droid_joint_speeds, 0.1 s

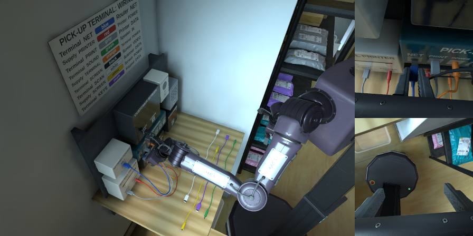R joints -5 14 -53 115 -7 -108 39, 263 -20 109, 2 -17 -99, 35 -92 16, 110. L joints -24 41 36 93 -39 -39 65, 435 635 170, 55 37 -75, 55 -83 0, 14. Torso joints 914. Base. Camera -182 835 1110, 59 -35 -73, -51 -86 0

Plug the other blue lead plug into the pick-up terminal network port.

[0.00, 0.00, 0.00, 0.00, 0.00, 0.00, 0.00, 0.00, 0.06, 0.03, -0.04, -0.06, 0.00, 0.00, -0.01, 1.00, 0.000, 0.000, 0.000, 0.00]
